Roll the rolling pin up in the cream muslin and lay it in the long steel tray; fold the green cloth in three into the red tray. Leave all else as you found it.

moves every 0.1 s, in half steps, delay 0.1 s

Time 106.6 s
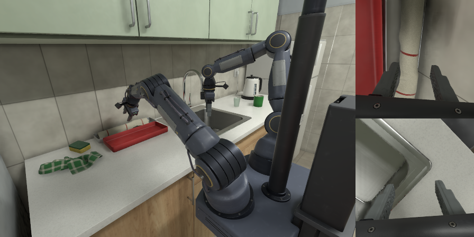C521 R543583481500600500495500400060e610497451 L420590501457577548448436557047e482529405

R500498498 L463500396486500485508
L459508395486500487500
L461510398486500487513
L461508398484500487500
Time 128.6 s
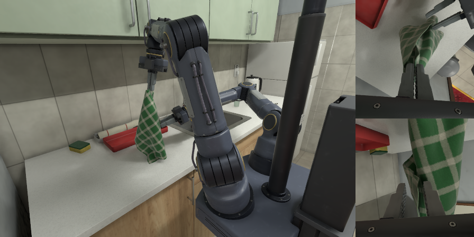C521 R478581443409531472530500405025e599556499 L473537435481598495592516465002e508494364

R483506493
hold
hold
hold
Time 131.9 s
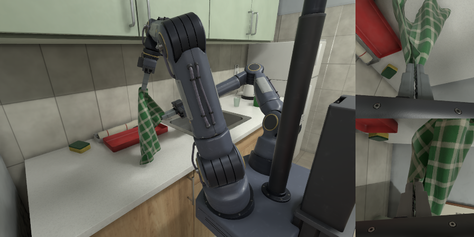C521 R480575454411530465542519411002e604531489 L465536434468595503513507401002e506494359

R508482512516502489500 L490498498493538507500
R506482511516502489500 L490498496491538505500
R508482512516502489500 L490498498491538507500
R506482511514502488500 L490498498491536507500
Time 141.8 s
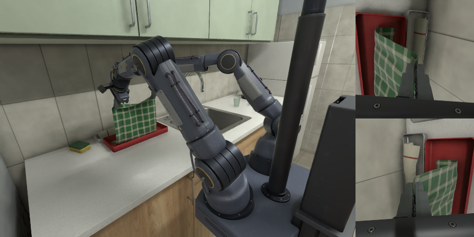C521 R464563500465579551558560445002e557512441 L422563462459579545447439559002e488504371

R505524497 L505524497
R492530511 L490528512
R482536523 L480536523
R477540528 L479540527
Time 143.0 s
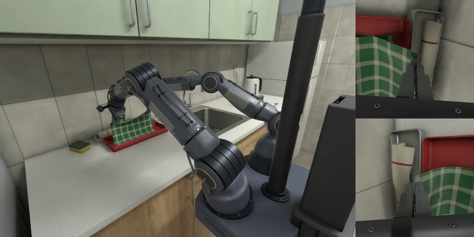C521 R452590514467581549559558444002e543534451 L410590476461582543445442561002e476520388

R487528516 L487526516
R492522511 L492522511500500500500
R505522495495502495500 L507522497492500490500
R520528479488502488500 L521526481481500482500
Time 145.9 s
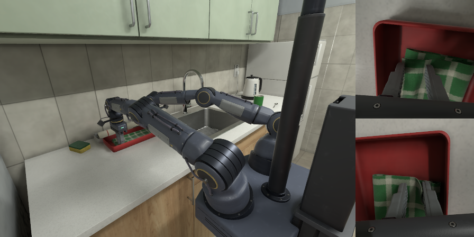C521 R462617503494597523567521429022e537552456 L419618466501600499433502574030e469551406

R504494499 L505500495
R504480499 L505484497
R504462499 L505464497
R505440497498500502500 L505438497502500502500
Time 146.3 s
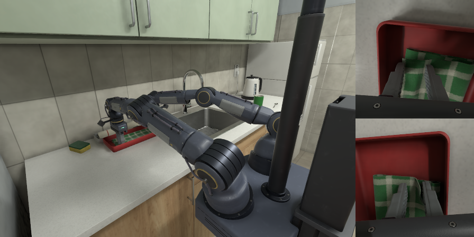C521 R462616503494597523567521429022e537551456 L420618465502600499433502574030e469549406

R509428493 L508424491505500505500
R523414484497500504500 L518412477507500507500
R542412469497500504506 L530408458507500507504
R560420456497500504500 L541416438507500507500
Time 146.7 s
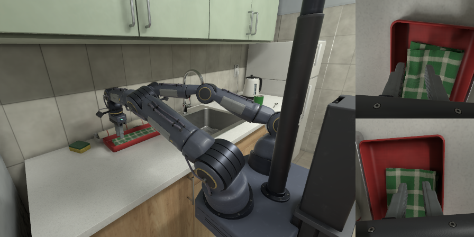C521 R463604502493597521567520429022e539544455 L420606464499600501433499574030e471538401

R570438447497500504516e571382476 L549434427509500508513
R572450446495500503500e573398474 L551448426509500508500
R572458448495500503526e571418476 L551454428507500505522
R565464452495500503500 L545458437507500505500
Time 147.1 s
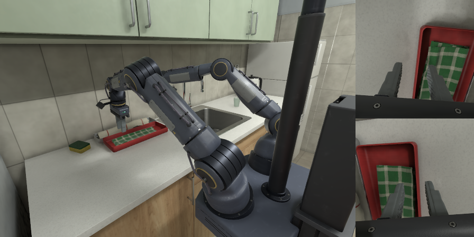C521 R477588491489598519567521428037e555518450 L430589449493599508433489573043e478514381

R558468459495500503511 L540462444507500507508
R547472465 L532468455507502507500
R537478474496500501500 L525476464507502507500
R521488483498500502500 L514486480
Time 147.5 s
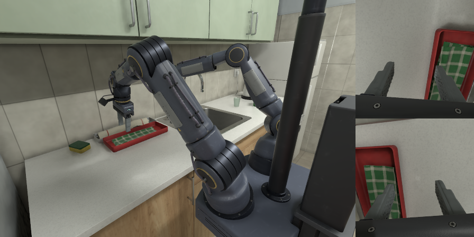C521 R488581483487598517566521428060e568506446 L438581437488598514434482573060e486503365

L507494493
hold
hold
hold
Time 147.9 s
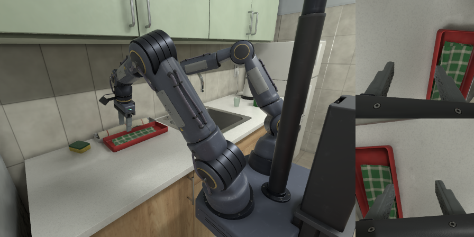C521 R491580481486598516566521428060e571504446 L439579435486598516435479573060e489501362

hold
hold
R502498500
hold
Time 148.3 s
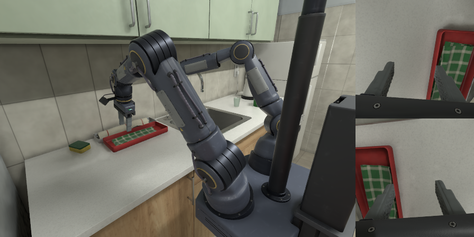C521 R491580481486598516566521428060e571504446 L439579434486598515435479573060e489501362

hold
hold
hold
hold
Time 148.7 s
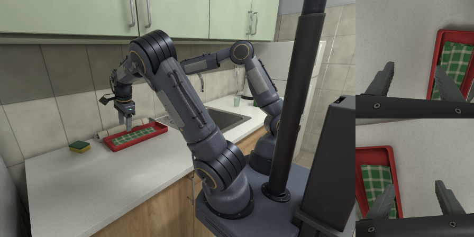C521 R491579481486598516566521428060e571504446 L439579434486598515435479573060e489501362

done
